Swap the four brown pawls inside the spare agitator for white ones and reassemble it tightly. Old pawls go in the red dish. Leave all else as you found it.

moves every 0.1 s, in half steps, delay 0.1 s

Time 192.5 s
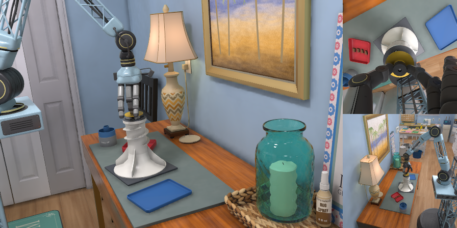C516 R453594619500600500485500401026t500474675i530608670m500523678r470595676e370441611

R500500504500592500500
R500500504500592500500
R501500502498590501500
R501500502498582501500e519506499
R499500503499568498500
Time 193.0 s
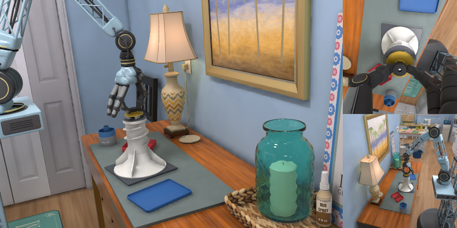C516 R453594619500600500416500445026t500474676i530608670m500523678r470595676e370441617

R499500503499540498500
hold
R501500502500502500500
hold
hold
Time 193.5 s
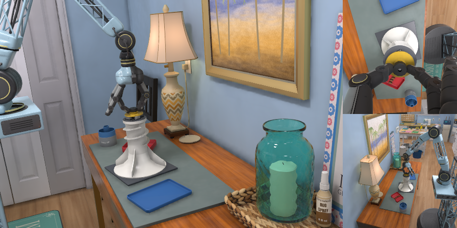C516 R453594619500600500403500475026t500474675i530608670m500524678r470595676e370441618

Rt500509497m500485495
R499498503t500503499m500495499
Rt500499500m500501500
hold
Rt500499500
Rt500499500m500500499
Rt500497500m500502500
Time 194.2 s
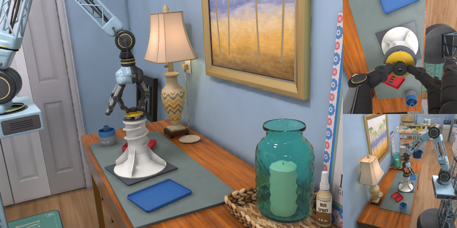C516 R453594619500600500403500475031t500472676i530608670m500526678r470595676e369441618

Rt500494500i500506496m500506500r500511494
Rt500495500i500511492m500505500r500517491
Rt500497500i500511492m500503500r500517490
Ri500509493r500515490
Ri500506495r500513490
R499502503498494501500i500505495r500510492
